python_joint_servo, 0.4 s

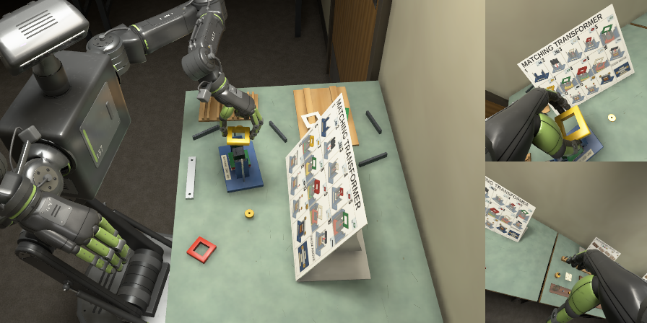R joints 36 115 14 107 117 -94 22, 287 -400 499, 0 0 -100, 100 0 0, 96, tips 15 -12 123, 21 106 124, 4 106 125, -13 107 122, -28 104 102. L joints 92 49 -81 133 66 -91 97, 407 129 234, -6 -19 -98, -98 -20 9, 56, tips 14 -10 125, 24 -80 125, 7 -80 125, -10 -43 55, -22 -41 51. Torso joints 446. Base. Camera 673 -770 1234, -18 62 -77, 98 21 -6
right.servo_j([0.624, 2.001, 0.243, 1.875, 2.047, -1.633, 0.378])
right.gripper.move(0.096)
right.move_thumb(0.015, -0.012, 0.123)
right.move_index(0.021, 0.106, 0.124)
right.move_middle(0.004, 0.106, 0.125)
right.move_ring(-0.013, 0.107, 0.122)
right.move_little(-0.028, 0.104, 0.102)
left.servo_j([1.603, 0.863, -1.408, 2.316, 1.147, -1.585, 1.692])
left.gripper.move(0.056)
left.move_thumb(0.014, -0.010, 0.125)
left.move_index(0.024, -0.080, 0.125)
left.move_middle(0.007, -0.080, 0.125)
left.move_ring(-0.010, -0.043, 0.055)
left.move_little(-0.022, -0.041, 0.051)
torso.move(0.446)
base.move(0.000, 0.000, 0.000)

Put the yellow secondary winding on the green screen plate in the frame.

left.servo_j([1.486, 0.873, -1.541, 2.337, 0.977, -1.682, 1.768])
left.gripper.move(0.041)
left.move_thumb(0.015, -0.023, 0.124)
left.move_index(0.024, -0.075, 0.125)
left.move_middle(0.006, -0.074, 0.124)
left.move_ring(-0.010, -0.044, 0.055)
left.move_little(-0.021, -0.041, 0.051)
